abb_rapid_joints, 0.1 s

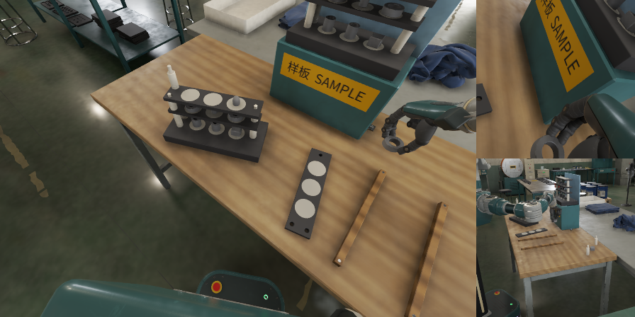R joints 94 86 -89 117 84 -59 14, 480 -309 125, -2 -1 -100, 94 33 -2, 34, tips 15 22 124, 24 71 125, 6 70 125, -10 43 56, -22 42 51. Torso joints 615. Base. Camera 121 7 504, 54 10 -83, 17 -99 0
MoveAbsJ [93.7,85.6,-88.8,117.2,83.7,-59.4,14.5], vmax, fine, tool0;
g_MoveTo 33.8;
Set_thumb [14.9,21.5,124.3];
Set_index [23.5,70.6,125.3];
Set_middle [5.9,70.0,125.1];
Set_ring [-9.8,43.2,55.8];
Set_little [-21.7,41.9,51.1];
Set_torso [615.2];
Set_base [0.0,0.0,0.0];

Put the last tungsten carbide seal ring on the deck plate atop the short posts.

MoveAbsJ [94.1,80.4,-86.7,121.9,80.6,-62.7,23.6], vmax, fine, tool0;
g_MoveTo 19.4;
Set_thumb [16.8,42.5,119.1];
Set_index [22.1,58.9,122.4];
Set_middle [5.7,60.6,121.9];
Set_ring [-9.9,43.5,55.6];
Set_little [-21.1,41.5,51.3];
Set_base [0.0,-0.1,0.0];
